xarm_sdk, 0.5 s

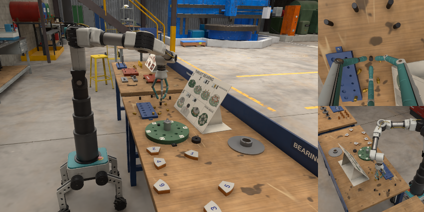R 539 -130 874, 0 0 -100, 76 -64 0, 30, tips 0 -21 199, 19 11 200, -18 11 200. Base. Camera 65 -1620 1434, 28 89 -37, 96 -29 1
arm.set_servo_cartesian([539.3, -129.8, 873.6, -179.9, -0.1, 49.9])
arm.set_gripper_position(146)
arm.move_thumb(0.0, -21.4, 199.1)
arm.move_index(18.7, 10.8, 199.5)
arm.move_middle(-18.3, 10.6, 199.7)
base.move(0.0, 0.0, 0.0)

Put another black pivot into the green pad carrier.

arm.set_servo_cartesian([539.7, -130.6, 845.0, -179.9, -0.1, 49.9])
arm.set_gripper_position(95)
arm.move_thumb(0.0, -16.5, 199.6)
arm.move_index(14.7, 7.8, 199.5)
arm.move_middle(-12.1, 6.9, 199.7)
base.move(-0.1, 0.0, 0.0)
